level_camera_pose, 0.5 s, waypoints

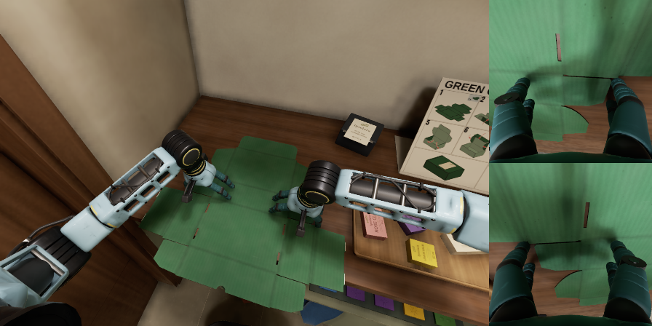R 146 583 307, -2 97 23, -95 -9 29, 112, tips 18 -66 131, 19 66 131, -19 66 131, -19 -66 131. L -107 584 391, 14 97 19, -95 8 29, 112, tips 19 66 131, 19 -66 131, -19 -66 131, -19 66 131. Base. Head 10 50. Camera 1426, 0 77 64, 100 0 0
R537646327498597523405491529112t500500500i500500500m500500500r500500500 L473646348514597519405508529112t500500500i500500500m500500500r500500500 B500500500 E500500

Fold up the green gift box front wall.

R537640328498597523405491529112 L473641347514597517405509529112t501499500
